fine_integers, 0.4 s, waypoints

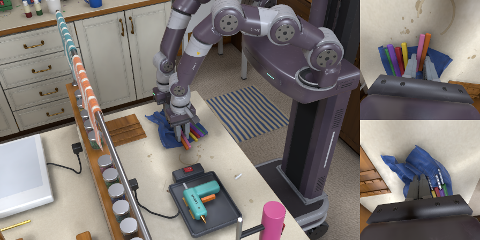R 480 -77 832, 0 7 -100, -100 -2 0, 6. L 474 36 819, 0 0 -100, 100 2 0, 21. Base. Camera 823 1033 1780, -25 -72 -64, -93 36 -4
48046,-7721,83230,-22060,21676,696,552,47420,3627,81882,-22025,-22384,-50,2106,0,0,0

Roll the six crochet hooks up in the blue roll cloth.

48037,-7615,82238,-22085,21697,583,776,47423,3624,81882,-22023,-22380,-58,1536,3,7,0
